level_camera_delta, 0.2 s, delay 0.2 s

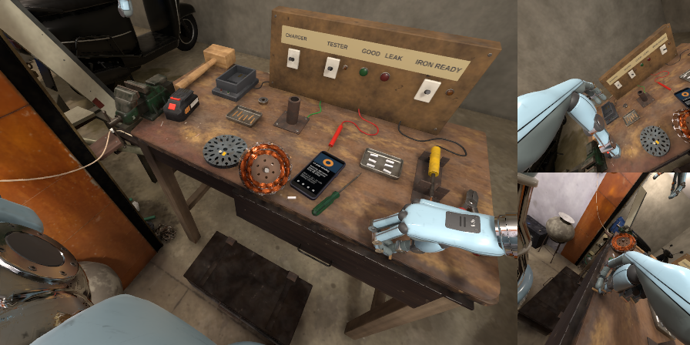R 263 444 185, 0 100 0, -87 0 50, 0, tips 16 87 124, 26 93 126, 6 94 127, -10 65 58, -22 62 51. L -149 91 435, 0 100 0, -50 0 -87, 108, tips 16 -23 126, 25 -155 127, 6 -155 127, -11 -156 122, -28 -156 103. Camera 1224, 0 76 65, 100 0 0

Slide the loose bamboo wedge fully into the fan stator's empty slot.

R500503500500500500501t503515492i498492497m499489496r500500500l500500500 L500500500
